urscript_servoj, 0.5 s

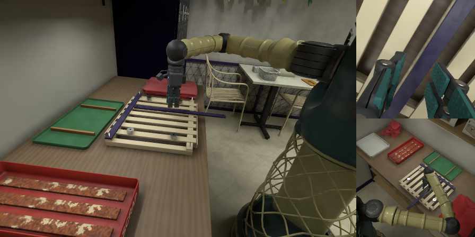R joints 96 109 83 125 88 90 49, 411 -630 91, 0 0 -100, -55 -84 0, 39. Torso joints 634. Base. Camera 971 -38 457, -62 -61 -49, -73 68 8
servoj([1.6693, 1.8955, 1.4550, 2.1741, 1.5272, 1.5698, 0.8585])
rq_move(167)
set_torso([0.634])
set_base([0.000, 0.000, 0.0000])

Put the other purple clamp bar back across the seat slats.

servoj([1.6549, 1.9513, 1.4356, 2.2564, 1.5125, 1.5509, 1.1449])
set_base([0.000, 0.000, -0.0004])
